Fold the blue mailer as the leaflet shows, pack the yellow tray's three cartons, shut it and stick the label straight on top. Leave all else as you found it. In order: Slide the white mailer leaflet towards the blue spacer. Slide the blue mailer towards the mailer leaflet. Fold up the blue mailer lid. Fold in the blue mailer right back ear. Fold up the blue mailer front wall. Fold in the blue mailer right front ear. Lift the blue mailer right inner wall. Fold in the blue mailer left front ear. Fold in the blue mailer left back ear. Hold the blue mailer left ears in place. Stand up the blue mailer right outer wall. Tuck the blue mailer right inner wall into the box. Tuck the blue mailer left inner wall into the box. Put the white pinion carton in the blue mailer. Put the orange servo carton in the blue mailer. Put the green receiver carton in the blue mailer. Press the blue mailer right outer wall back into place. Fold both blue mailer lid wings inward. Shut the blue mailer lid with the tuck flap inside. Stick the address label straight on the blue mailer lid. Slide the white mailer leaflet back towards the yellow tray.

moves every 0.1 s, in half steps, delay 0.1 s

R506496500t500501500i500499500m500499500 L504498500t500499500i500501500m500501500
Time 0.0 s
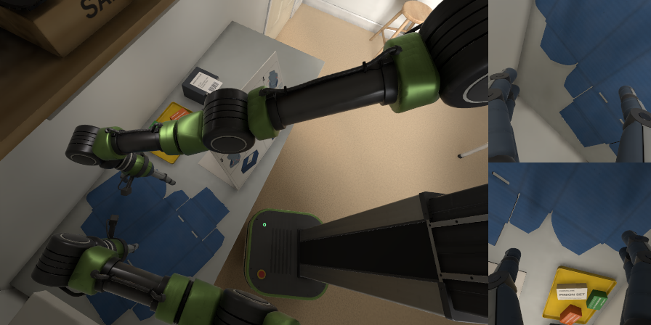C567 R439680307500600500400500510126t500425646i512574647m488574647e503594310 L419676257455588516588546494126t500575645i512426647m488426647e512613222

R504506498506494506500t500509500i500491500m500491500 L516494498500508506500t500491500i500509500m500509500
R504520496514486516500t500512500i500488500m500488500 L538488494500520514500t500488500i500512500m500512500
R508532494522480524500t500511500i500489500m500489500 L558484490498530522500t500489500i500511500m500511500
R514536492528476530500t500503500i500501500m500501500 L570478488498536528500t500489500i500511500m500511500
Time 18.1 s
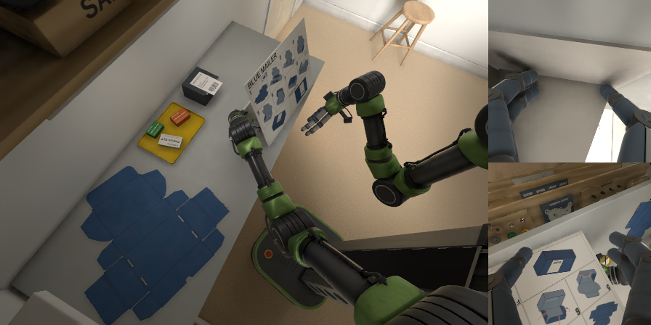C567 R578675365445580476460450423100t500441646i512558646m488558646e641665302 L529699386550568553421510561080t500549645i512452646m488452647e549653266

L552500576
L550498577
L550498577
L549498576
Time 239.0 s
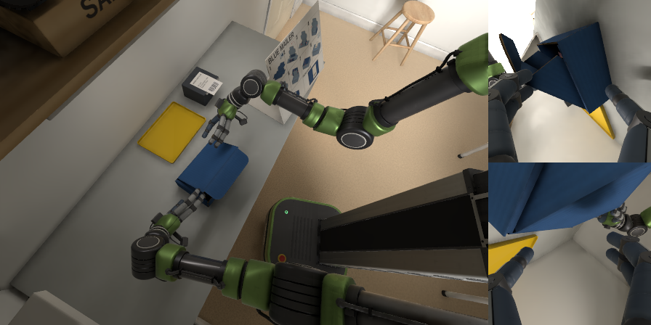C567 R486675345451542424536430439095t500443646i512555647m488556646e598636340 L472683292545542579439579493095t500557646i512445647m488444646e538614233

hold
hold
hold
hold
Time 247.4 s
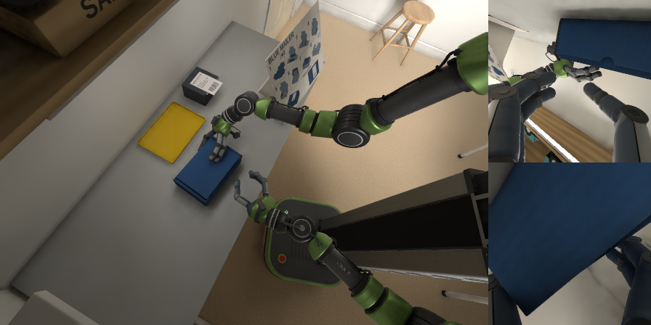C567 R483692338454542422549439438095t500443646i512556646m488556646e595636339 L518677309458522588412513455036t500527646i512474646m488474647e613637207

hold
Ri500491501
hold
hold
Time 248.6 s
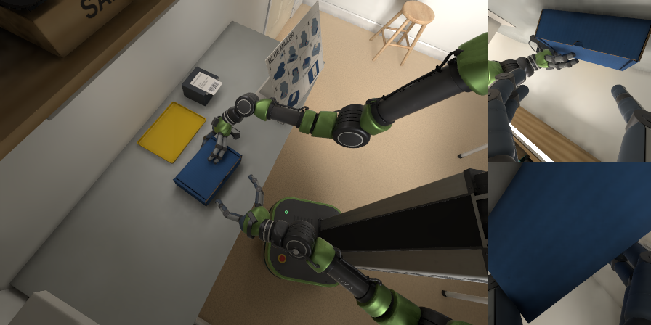C567 R483692337455542421551440439074t500456646i512553647m488541647e595636339 L508670295455539580422526444122t500571646i512432647m488432647e617637209

R489500459502468500500t500508500i500485500m500496500 L459496461481482457500m500494499
R488500453500464500500t500500499i500488500m500502500 L459496459481480457500
R488500449500462500500t500499500i500490500m500503500 L457496459483480457500m500498500
R488500449500462500500t500498500i500491500m500504500 L457496457483480459500
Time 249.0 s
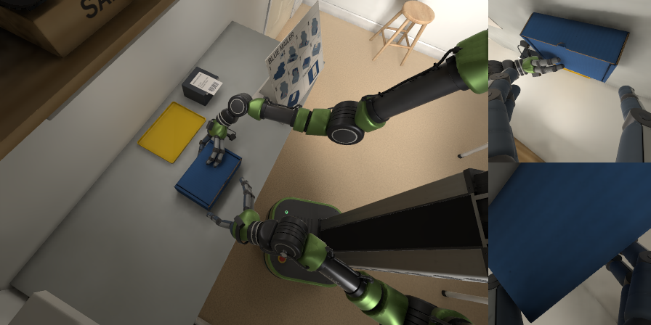C567 R482692331469542415560439448072t500456645i512552646m488539647e587633341 L502670288458556571435536433126t500575645i512426646m488426646e610638215

R486502447500462502500t500499500i500492500m500504500 L455496457483480459500
R486502449500462502500t500499500i500493500 L455496457481480457500
R486502447500462502500i500494500m500502500 L455496457481478457500
R488502447502462502500m500502500 L455496459481478457500
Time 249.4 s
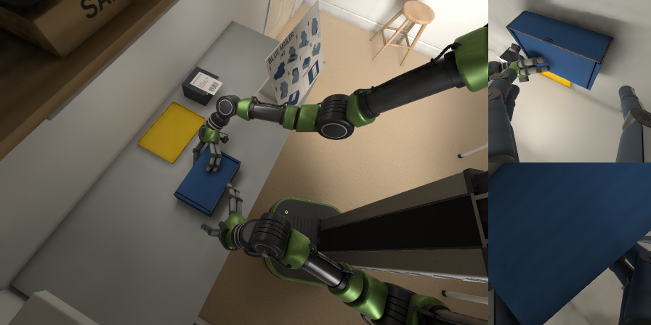C567 R480692324487542410570439462075t500454645i512551646m488542647e577628343 L495670282465571561452542423126t500575645i512426646m488426647e598639222

R486502447502462500500 L455496457481478459500
R488502449502464502500i500494501 L453496457481480459500
R491502463502474502500 L453496457481480457500
L453496457483480457500
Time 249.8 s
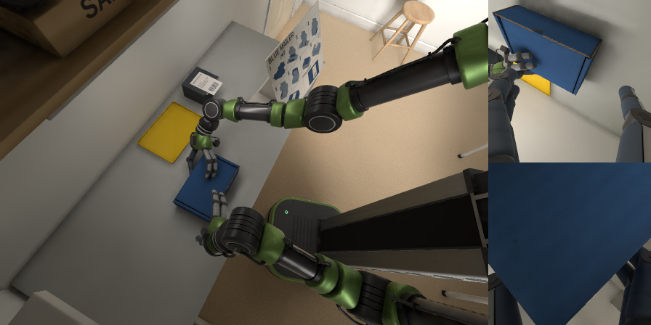C567 R478692317502542409575439474077t500454645i512552646m488544647e568623343 L489670276474582551468543416126t500575645i512426646m488426647e587638227

R501500488t500499500 L453496457483478457500
Ri500493501 L455496457481478459500
L455496457481478459500
L457496459481480461500
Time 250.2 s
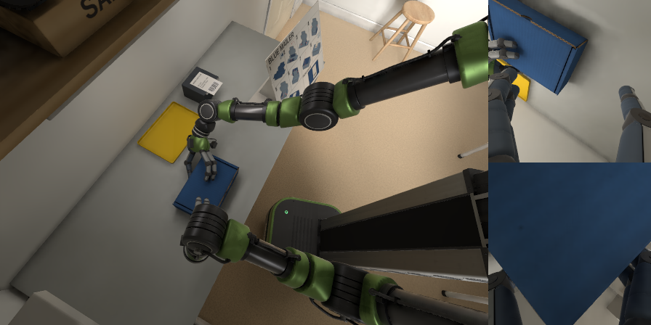C567 R478692316506542410576440477078t500453645i512552646m488544647e564620343 L481670269488590541487540409126t500575645i512426646m488426647e571634232

R502502496500500500500 L468496468488486471500
L481496481493492482500
hold
hold
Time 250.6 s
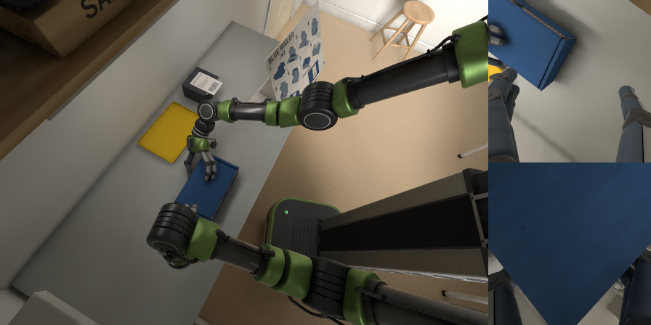C567 R478692315507542409576439478078t500453645i512552646m488544647e563620343 L476670265499594535500535406126t500575645i512426646m488426647e558628235

hold
hold
L475518518494498504500
L449536538491496511500
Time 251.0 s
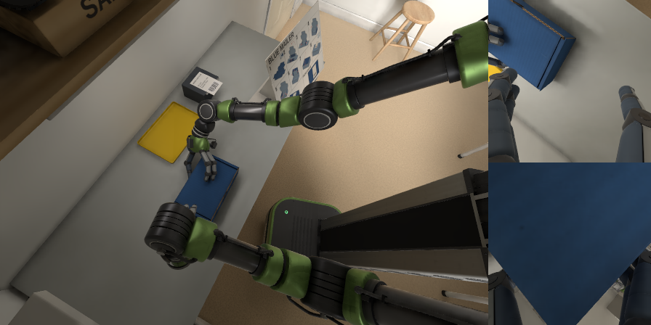C567 R478692315507542409576439478078t500453645i512552646m488544647e563620343 L476670265499594534501534406126t500575645i512426646m488426647e557627235

L426552556487494515500
L416556562485492517500
L412558563483492517500
L414558561485492517500
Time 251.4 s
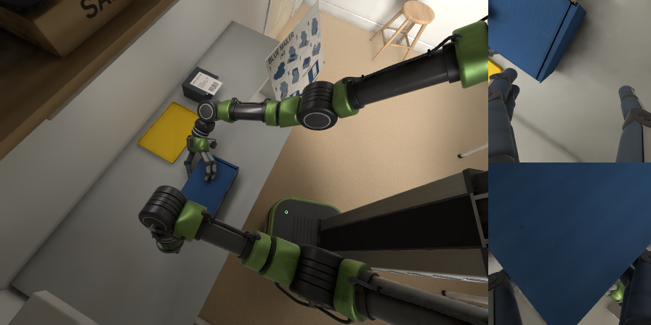C567 R478692315507542409576439478078t500453645i512552646m488544647e563620343 L465677272493596528501528404126t500575645i512426646m488426647e551623240

L433560549487492515500
L459562537
L486562521495496508500
L504560506
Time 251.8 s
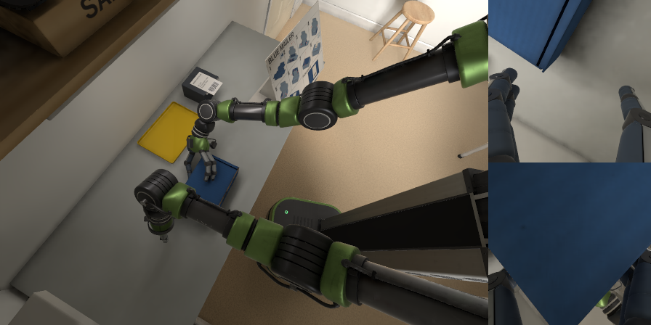C567 R478692315507542409576439478078t500453645i512552646m488544647e563620343 L455687280485597521503521402126t500575645i512426646m488426647e540612249

L525544486498494502500
L540526469500490502500
L555510456500484500500
L565502451502482500500
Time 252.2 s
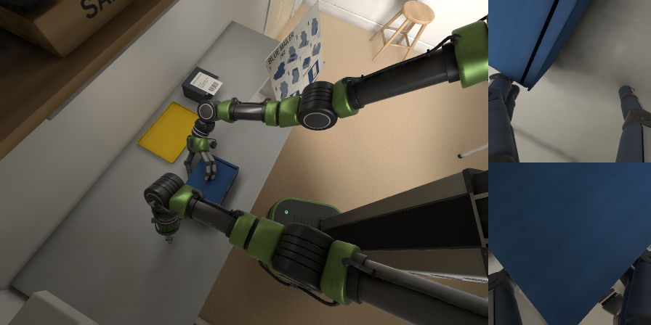C567 R478692315507542409576439478078t500453645i512553646m488544647e563620343 L457694278483597519506520402126t500575645i512426646m488426647e541612249

Rt500496500i500497501m500507500 L571500451500480500500
L575500454500480500500i500501501
Rt500496500i500494501 L577500460500480500500
Ri500492500 L574500466500482500500
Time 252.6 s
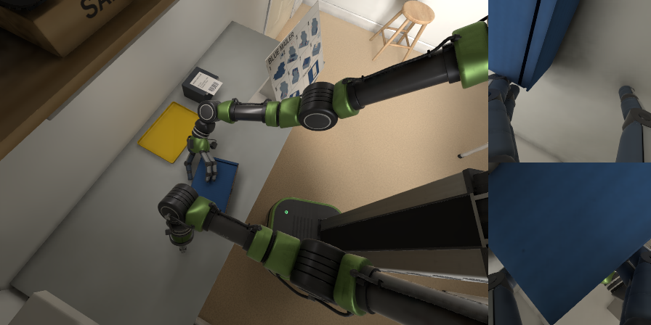C567 R478693315507542410576439478086t500450645i512556646m488549647e563620343 L467694271481597518517521404126t500575645i512424646m488426647e552623243

R502498500i500491500 L556500476
Ri500490500 Li500503501
Ri500490501 Li500503501
Ri500489501
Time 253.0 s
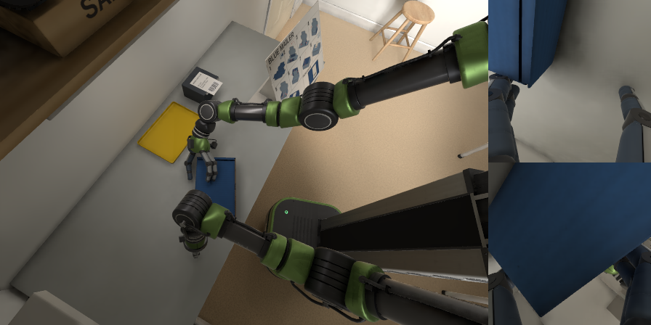C567 R478692315507542410576439478087t500449645i512554646m488550647e563620343 L475694268479596517524521405126t500575645i512425646m488426647e561629239

Li500503501
Ri500488501
R500492500t500504500i500494501m500496500 L502494500
R494458506t500512500i500497501m500489500 L496464500i500503502
R489422517500504500500t500512500i500499501m500489500 L492430501500502498500
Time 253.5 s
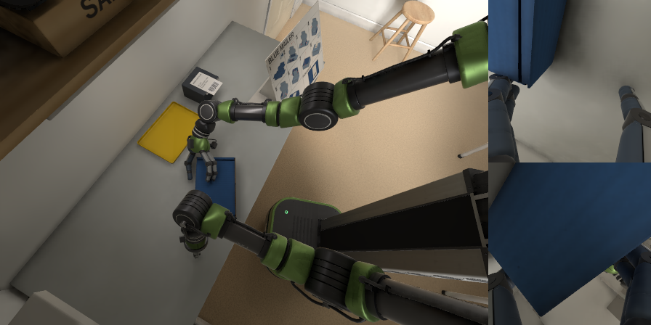C567 R478692315507542410576439478084t500450645i512554646m488549647e564621343 L475694268480597516524521405126t500575645i512426646m488426647e561629239

R494412533498516498500t500512500i500501500m500488500 L496418504504508496500i500501501
R507424546495530492500t500512500m500488500 L509428507509516491500i500499499
R520444557491540491500t500512500m500488500 L523454514515524489500i500498499
R525456560491546489500t500512500m500488500 L531472518519528487500
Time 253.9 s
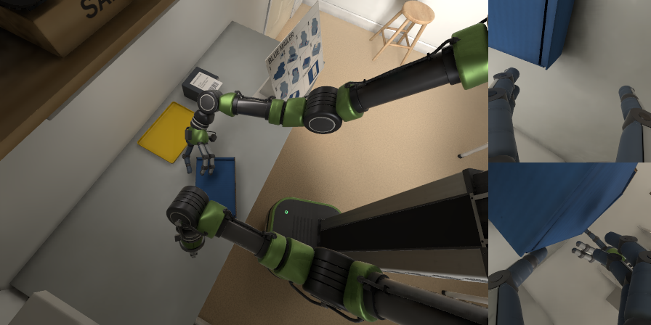C567 R477682319502542409574438473064t500464646i512553647m488536647e570624343 L475684268482597518521522405126t500575645i512428648m488426647e560628239

R527462562489548487500t500503499i500496500m500498499 L538484521521532484500
R527466560489550487500t500510497i500487500m500492498 L538488521521532482500
R527468560489550487500t500503500i500493500m500496500 L527492516515524487500
R526470558489550487500i500488500
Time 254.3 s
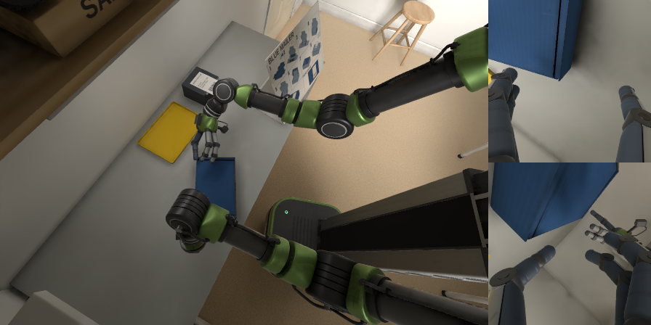C567 R480674330478537410559431458043t500476644i512546647m488526646e585632343 L481680272495595532507532405126t500575645i512426647m488426647e562629237

R526472558491548487500i500488500
R527476560491548487500i500488500m500499500 L504498500
R528478558489548489500i500488500
R528482558487550491500i500488500
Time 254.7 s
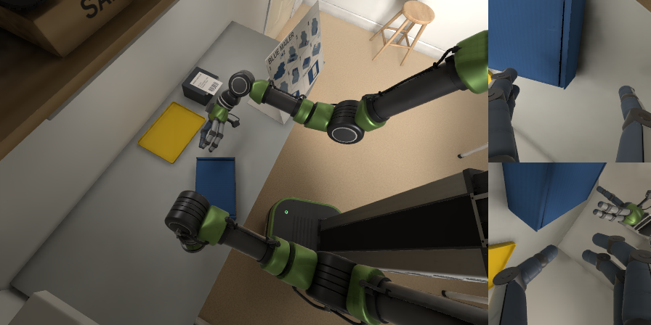C567 R483671338460535415543426449036t500476645i512535647m488524647e592635342 L482680273499594534504534406126t500575645i512426647m488426647e562629237

R528486556487550493500t500508498i500495499m500494499
R528488556486550497500t500516494i500491497m500487496
R528492556486548499500t500501500i500498500m500499500
R528496556486550501500t500493502i500497501m500505501
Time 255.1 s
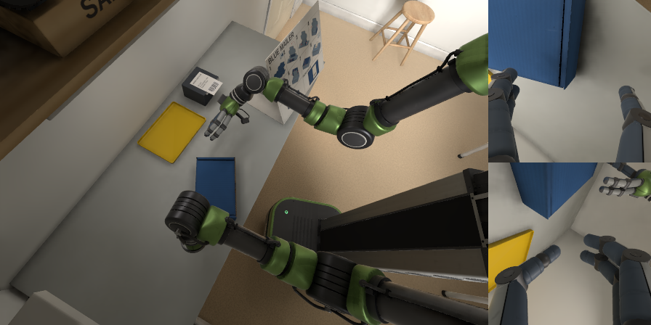C567 R487668349438532428524420445017t500486642i512524645m488516645e603638338 L482680273499594534504534406126t500575645i512426647m488426647e562629237

R528500554486550501500m500508502
R528502554486550501500
R528504552484550501500
R528504554484550501500
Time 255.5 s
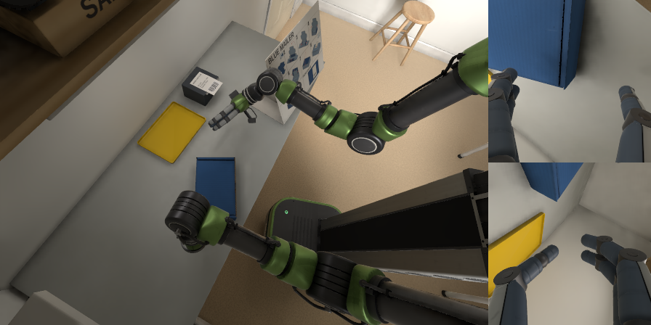C567 R490668358421527445509416446030t500476645i512523647m488523646e611639334 L482680273499594534504534406126t500575645i512426647m488426647e562629237

R528506552484550499500
R528506552486550499500
R526506552486550501500
R524504550486550501500
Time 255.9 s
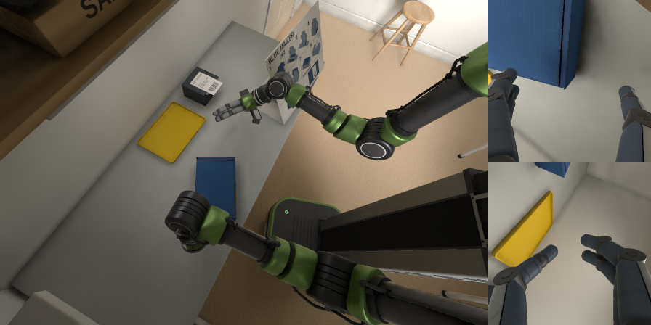C567 R494669367409523465495412453030t500476646i512523647m488523646e618639330 L482680273499594534504534406126t500575645i512426647m488426647e561629237

R522504551486550501500
R520504549486550501500
R518506549484548503500
R516506547482548507500
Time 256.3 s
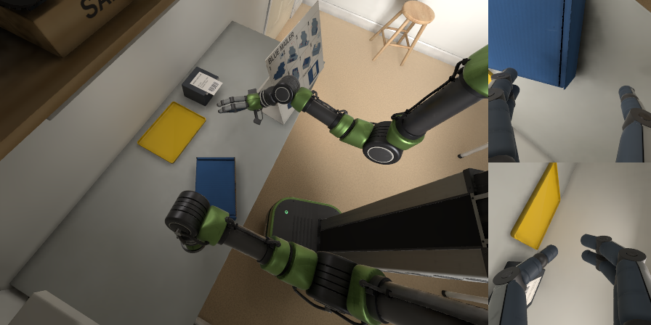C567 R497670375403521489485409462030t500476646i512523647m488523646e622639328 L482680273499594534504534406126t500575645i512426647m488426647e561629237

R514506547483548513500
R514506547483546515500
R512506547483546517500
R509506545483546517500
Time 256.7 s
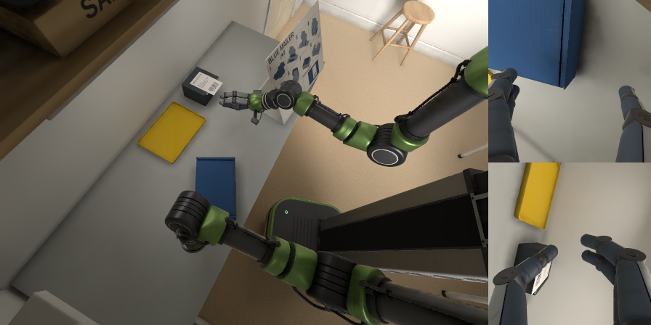C567 R499671382402516509482405474030t500476646i512523647m488523646e624639327 L482680273499594534504534406126t500575645i512426647m488426647e561629237

R507504544483546517500
R505504544483546517500
R503504544481546519500
R503504544481546519500
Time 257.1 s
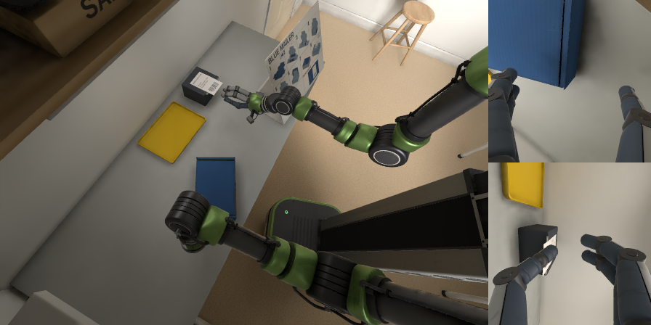C567 R500672391406508534487402488030t500476646i512523647m488523646e624639327 L482680273499594534504534406126t500575645i512426647m488426647e561629237

R503506544481546519500
R503504542483544517500
R502502530489532513500
R501500518
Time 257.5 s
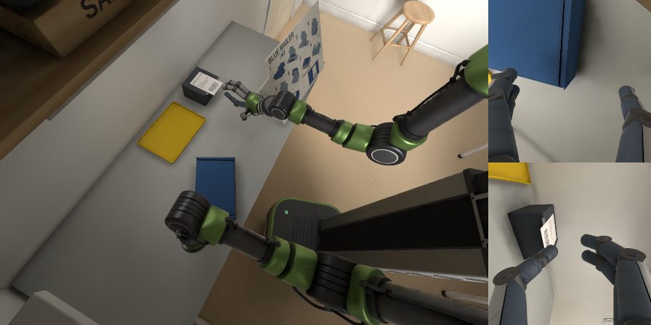C567 R500673398417504555495400500030t500476646i512523647m488523646e621639328 L482680273499594534504534406126t500575645i512426647m488426647e561629237

hold
R504500502498504500500
hold
hold
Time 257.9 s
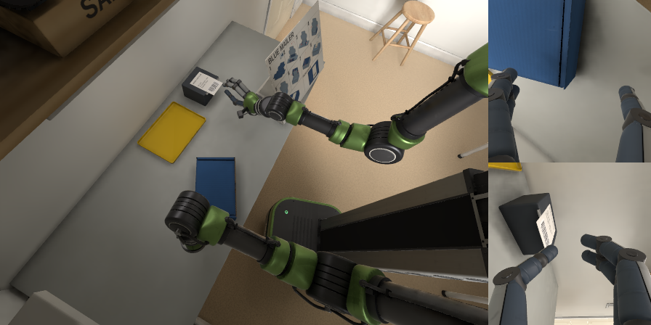C567 R500673400420503560497400502030t500476646i512523647m488523646e621639329 L482680273499594534504534406126t500575645i512426647m488426647e561629237

hold
R489522509
R477548520
R468566528500502500500
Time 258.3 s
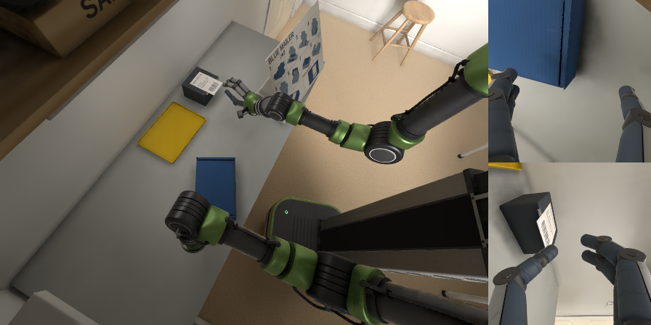C567 R500674400420504560497400502030t500476646i512523647m488523646e621639329 L482680273499594534504534406126t500575645i512426647m488426647e561629237

R466568533
R464552533
R464532531
R464512529
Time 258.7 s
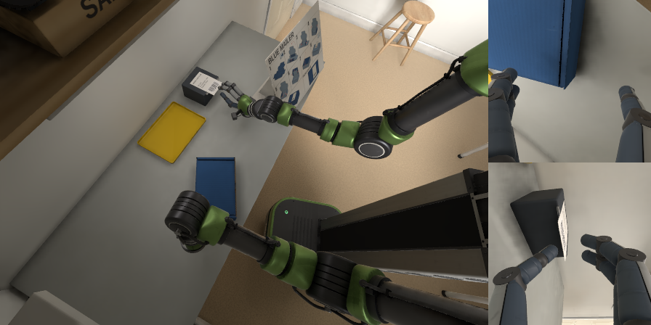C567 R494684406421503561497400502030t500476646i512523647m488523646e610639334 L482680273499594534504534406126t500575645i512426647m488426647e561629237

R466504527
R475500520
hold
hold
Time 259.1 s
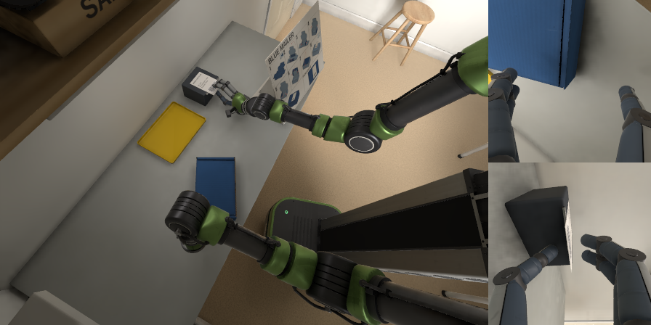C567 R489686409421503561497400502030t500476646i512523647m488523646e605638337 L482680273499594534504534406126t500575645i512426647m488426647e562629237

R500498500
hold
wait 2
Rt500504500i500495500m500496500
Rt500505500
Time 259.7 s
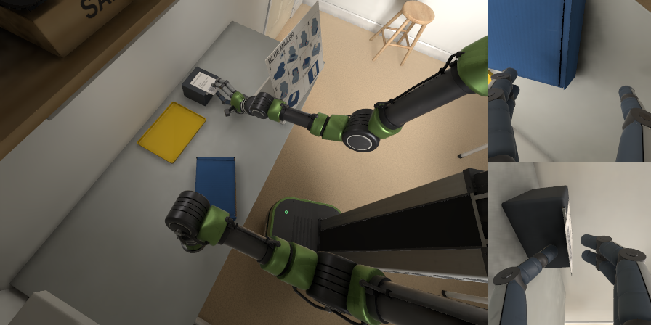C567 R489686410421504561497400502030t500476646i512523647m488523646e604638338 L482680273499594534504534406126t500575645i512426647m488426647e562629237

Rt500505500i500494500m500495500
Rt500505500i500494500m500495500
Rt500505500i500494500m500496500
Rt500505500i500494500m500495500
